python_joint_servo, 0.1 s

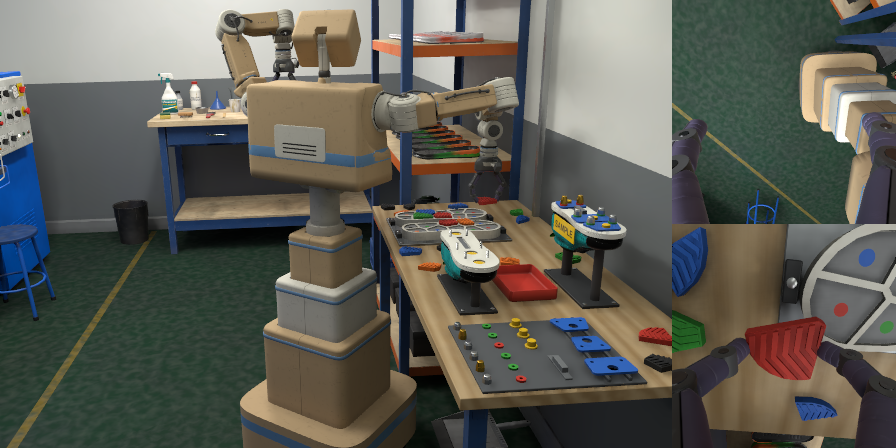R joints 106 49 -120 93 -70 8 1, 406 -391 71, 0 0 -100, -67 74 0, 55, tips 0 -36 146, 0 35 146. L joints -3 147 30 108 -82 59 -139, 286 372 385, 0 0 -100, 0 -100 0, 126, tips 0 75 146, 0 -74 147. Torso joints 486. Base. Camera -1619 -1163 649, 79 54 -30, 56 -83 -2
right.servo_j([1.849, 0.858, -2.092, 1.625, -1.226, 0.145, 0.019])
right.gripper.move(0.055)
right.move_thumb(0.000, -0.036, 0.146)
right.move_index(0.000, 0.035, 0.146)
left.servo_j([-0.060, 2.557, 0.525, 1.891, -1.437, 1.021, -2.418])
left.gripper.move(0.126)
left.move_thumb(0.000, 0.075, 0.146)
left.move_index(0.000, -0.074, 0.147)
torso.move(0.486)
base.move(0.000, 0.000, 0.000)

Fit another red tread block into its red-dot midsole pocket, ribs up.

right.servo_j([1.866, 0.894, -2.063, 1.714, -1.263, 0.125, 0.163])
right.gripper.move(0.040)
right.move_thumb(0.000, -0.027, 0.144)
right.move_index(0.000, 0.021, 0.144)
